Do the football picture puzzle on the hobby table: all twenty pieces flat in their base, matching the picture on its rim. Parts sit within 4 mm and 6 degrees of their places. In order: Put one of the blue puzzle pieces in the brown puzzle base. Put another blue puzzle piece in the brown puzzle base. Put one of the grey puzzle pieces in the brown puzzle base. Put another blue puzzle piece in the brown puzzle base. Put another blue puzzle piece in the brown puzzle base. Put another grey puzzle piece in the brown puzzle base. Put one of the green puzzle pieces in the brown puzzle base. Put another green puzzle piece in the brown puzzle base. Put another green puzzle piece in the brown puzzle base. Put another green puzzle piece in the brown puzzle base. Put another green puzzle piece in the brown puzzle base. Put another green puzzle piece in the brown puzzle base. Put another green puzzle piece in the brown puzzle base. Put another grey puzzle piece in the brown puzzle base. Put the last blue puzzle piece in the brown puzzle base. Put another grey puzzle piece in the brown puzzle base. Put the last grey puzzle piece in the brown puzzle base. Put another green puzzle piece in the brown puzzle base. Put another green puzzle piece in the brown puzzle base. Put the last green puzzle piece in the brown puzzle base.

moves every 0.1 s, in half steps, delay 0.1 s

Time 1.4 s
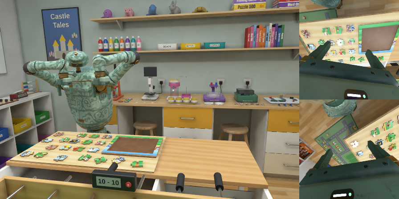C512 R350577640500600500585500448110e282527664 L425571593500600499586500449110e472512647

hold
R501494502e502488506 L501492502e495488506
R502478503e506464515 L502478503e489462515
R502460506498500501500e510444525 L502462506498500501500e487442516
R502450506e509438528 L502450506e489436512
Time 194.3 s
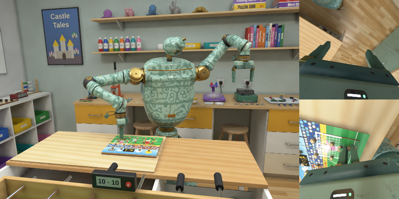C512 R452634583500600500478500598011e399552625 L648553606500600500599500516110e645487677

R499498498
R497500500
R500500503
R500500503
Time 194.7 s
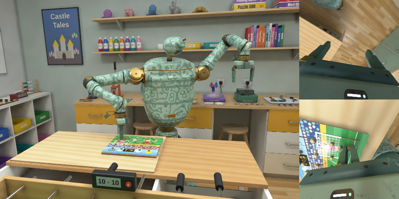C512 R452634584500600500478500598011e399552625 L648553606500600500599500516110e645487677

R499500498
R497500500
R498498504
R497498502
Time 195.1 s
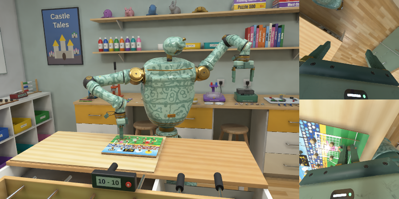C512 R452634584500600500478500597011e399552625 L648553606500600500599500516110e645487677

R496500498
R499508498
R500514500
hold
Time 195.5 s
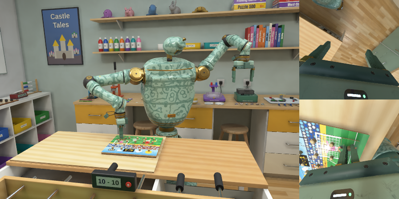C512 R452635584500600500478500598011e399552625 L648553606500600500599500516110e645487677

R501502502
hold
hold
R501484502
R501470502
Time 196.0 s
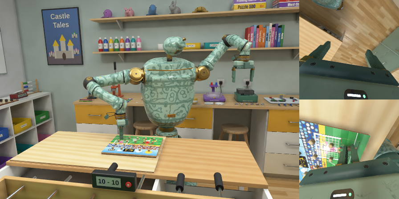C512 R452636584500600500478500598011e399553625 L648553606500600500599500516110e645487677

R498474501
R498486501
R500494500
hold
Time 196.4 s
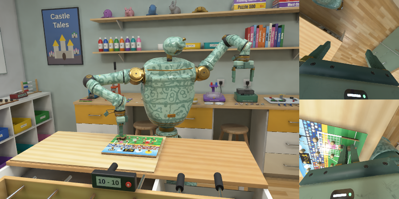C512 R452631584500600500478500598011e399550626 L648553606500600500599500516110e645487677

hold
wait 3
R498504501498500511500
R497508500498502521500
R499510498497504517500
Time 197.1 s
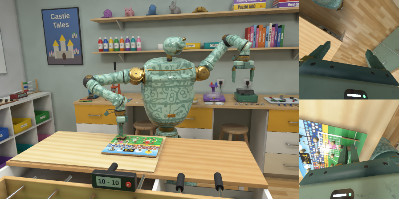C512 R451631584495600499478500598011e400554624 L648553606500600500599500516110e645487677

R500510500
R500508503
R498504504
R501504502
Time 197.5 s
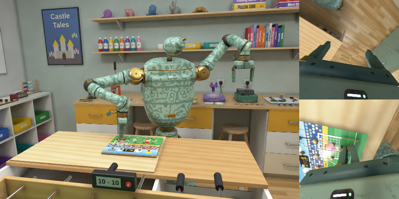C512 R451633584490599498480500598011e400556623 L648553606500600500599500516110e645487677

hold
R500504500
R497504500
R499504498
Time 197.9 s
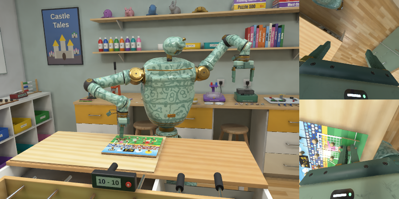C512 R451633584490599498480500598011e400556623 L648553606500600500599500516110e645487677

R502504499
R499504498
R497506500
R497510500
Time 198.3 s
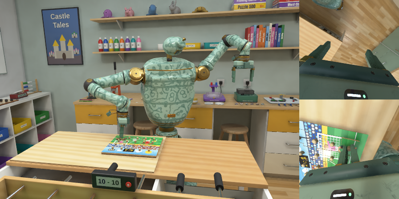C512 R452633584490599498479500598011e400556623 L648553606500600500599500516110e645487677

R500516500
R501518502
hold
hold
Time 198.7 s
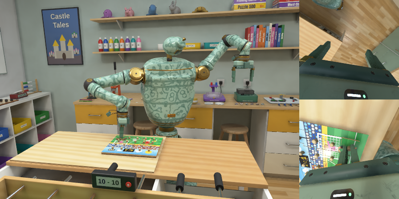C512 R451633584490600497480501598011e400556623 L648553606500600499599500516110e645487677

R499508498
R498500497
R500500497
R503502500
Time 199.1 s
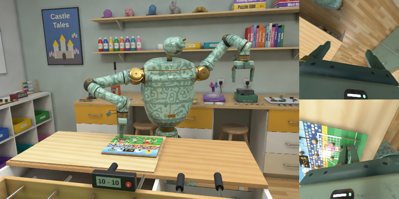C512 R451633583490599498479499598011e400556623 L648553606500600500599500516110e645487677

R502502506
R500502507
R495502503
R494502502
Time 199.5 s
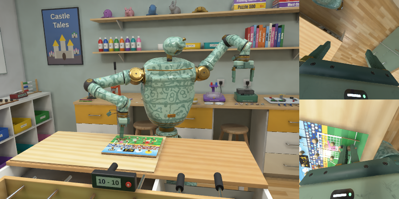C512 R452633584490599498480500598011e400556623 L648553606500600500599500516110e645487677

R496502498
R499502496
R502504496
R503504500
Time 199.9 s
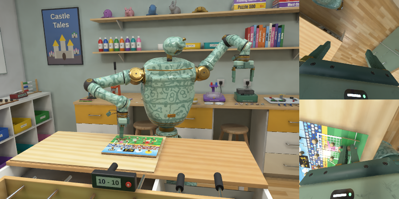C512 R451633584490599499479499598011e400556623 L648553606500600500599500516110e645487677

R501510502
R500516503
R498518501
hold
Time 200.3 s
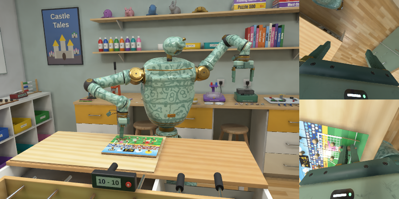C512 R452633583490599497480501598011e400556623 L648553606500600499599500516110e645487677

hold
R498500501
R498488501
R500482500
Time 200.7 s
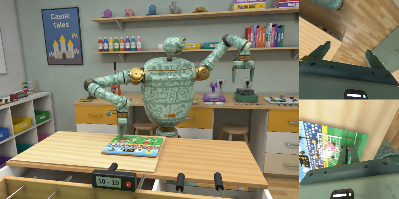C512 R451633583490600498480500598011e400556623 L648553606500600500599500516110e645487677

R500484503
hold
hold
hold
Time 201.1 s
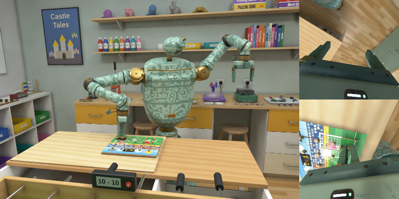C512 R451631584490599498479499598011e400555623 L648553606500600500599500516110e645487677

hold
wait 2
R500504500498496504500
R502508499499494508500
R501508502499496506500
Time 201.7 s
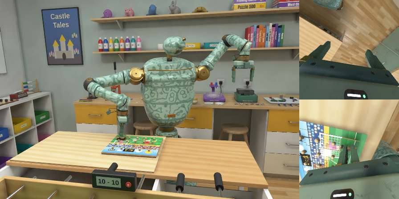C512 R451631583489599498478500598011e400555623 L648553606500600500599500516110e645487677

R501508502500498503500
R500508500
R500506497
R500502500
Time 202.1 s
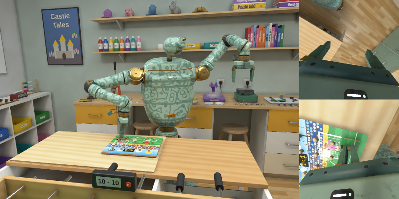C512 R452633584486599497476499597011e401558622 L648553606500600500599500516110e645487677

R500502503
hold
R499498498
R497498500
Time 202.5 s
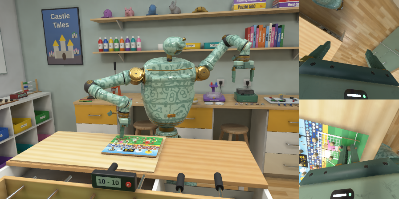C512 R452633584486599497476500597011e401558622 L648553606500600500599500516110e645487677

R500500503
R500500503
R499502498
R499506498
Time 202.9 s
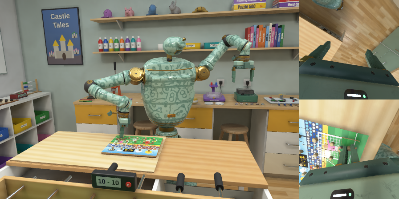C512 R451633584486599497476500597011e401558622 L648553606500600500599500516110e645487677

R503512500
hold
R501512502
hold
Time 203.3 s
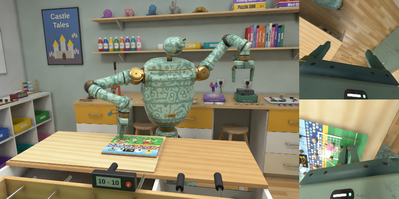C512 R452634584485599496477500597011e401559622 L648553606500600499599500516110e645487677

hold
R500506497
R499500496
R502500496
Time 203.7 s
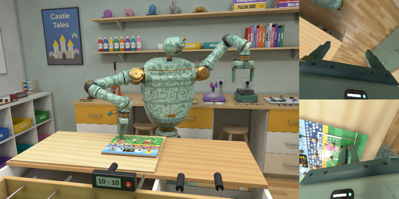C512 R452634584485599497476500597011e401558622 L648553606500600500599500516110e645487677

R504502499
R503502505
R499500506
R495500503
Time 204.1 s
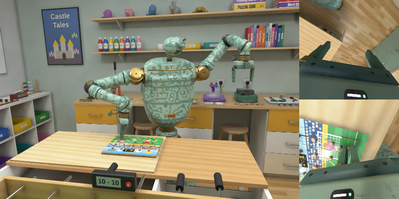C512 R452634584485599497476500597011e401559622 L648553606500600500599500516110e645487677

R494500499
R495500496
R498502494
R502502499
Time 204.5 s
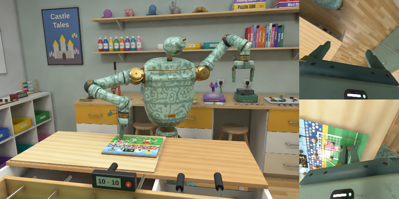C512 R452634583486599497476499597011e401558622 L648553606500600500599500516110e645487677

R503502500
R501508502
R501514502
R498512501
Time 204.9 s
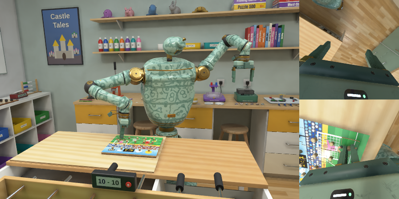C512 R452635583485599497476499597011e401559622 L648553606500600500599500516110e645487677

hold
hold
R498510501500500500523
hold
hold
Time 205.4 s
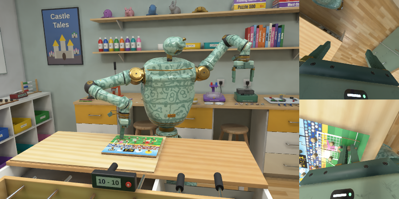C512 R452635583485599497476500597025e401559622 L648553606500600500599500516110e645487677

hold
R501496502501500492500
R505482504506500477500
R497454502506500474500
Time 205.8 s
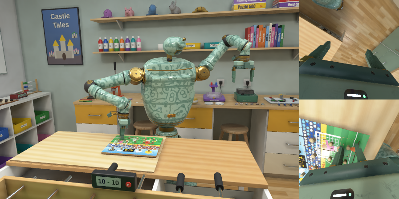C512 R452634584494600499476499597034e400555624 L648553606500600500599500516110e645487677

R478426503502500486500
R455426505
R431452506e495410549
R412476507e501420553
